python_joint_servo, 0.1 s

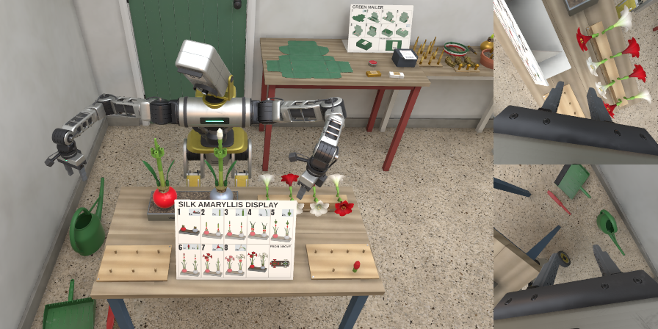R joints 112 122 -104 105 -100 97 10, 191 -585 89, 0 0 -100, -45 -89 0, 64. L joints 131 52 -123 79 125 -98 76, 455 322 271, -12 -16 -98, -80 60 0, 45. Torso joints 286. Base. Camera 1368 65 1254, -73 4 -68, 3 100 3
right.servo_j([1.950, 2.123, -1.811, 1.825, -1.739, 1.701, 0.182])
right.gripper.move(0.064)
left.servo_j([2.284, 0.899, -2.148, 1.384, 2.181, -1.711, 1.324])
left.gripper.move(0.045)
torso.move(0.286)
base.move(0.000, 0.000, 0.000)

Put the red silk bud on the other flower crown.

right.servo_j([1.950, 2.123, -1.809, 1.825, -1.739, 1.703, 0.182])
left.servo_j([2.203, 0.913, -2.178, 1.239, 2.211, -1.643, 1.472])
